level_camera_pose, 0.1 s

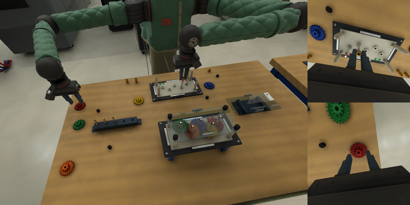R -431 540 443, 0 100 0, -100 0 -9, 41. L 128 491 542, 0 100 0, -99 0 -15, 13. Camera 587, -4 79 61, 100 5 0
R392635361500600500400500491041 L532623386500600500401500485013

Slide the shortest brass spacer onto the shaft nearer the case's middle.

L532630386500600500401500485000
